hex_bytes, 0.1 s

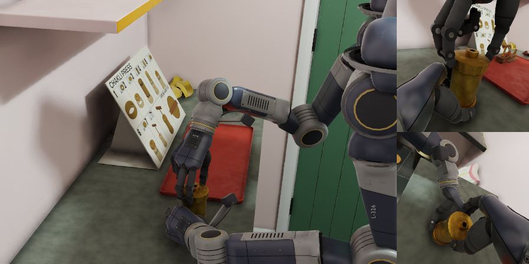R 9 597 920, 1 100 0, -48 0 -88, 59, tips 15 10 124, 24 84 125, 6 84 125, -10 41 57, -22 41 51. L 12 686 922, 27 61 74, 84 23 -49, 58, tips 15 -10 124, 21 -81 125, 4 -85 125, -12 -82 122, -27 -80 109. Base. Camera 1511, 1 44 90, 100 -3 0

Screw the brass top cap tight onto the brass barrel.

8008008007FD7F6A9E8BD7FF8157F98007F38008007F37FA8008008008008008008008008008008008008C980980E80B7FA7F180A800800800800800800800800800800800800
